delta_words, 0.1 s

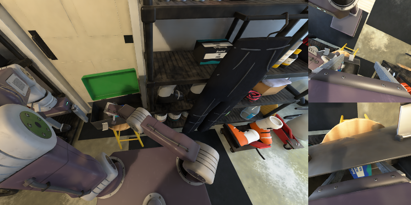R -290 743 467, -12 89 45, -97 0 -26, 104. L -391 446 227, 0 100 1, -96 0 -28, 110. Head -6 52. Camera 1445, 0 79 62, 100 0 0

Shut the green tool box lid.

R right 1 up 5 near 1 tipaway 0 L right 0
